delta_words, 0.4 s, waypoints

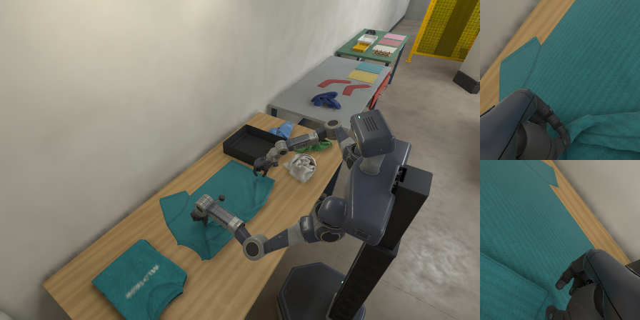R 118 1117 1191, 1 100 0, -99 1 14, 14, tips 15 26 124, 15 67 125, 7 44 74, -10 40 66, -21 39 59. L -190 1150 860, 12 98 -17, 56 -21 -80, 0, tips 16 -41 122, 16 -54 124, 7 -45 63, -10 -43 56, -22 -42 51. Base. Camera 1987, 0 64 77, 100 0 0

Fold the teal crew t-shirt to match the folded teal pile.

R left 11 down 17 away 5 ccw 2 tipleft 1 open 2t500499501i500502500m500500500l500500500 L right 0t504468482i507532480m500500500r500500500l500500500 B500500500
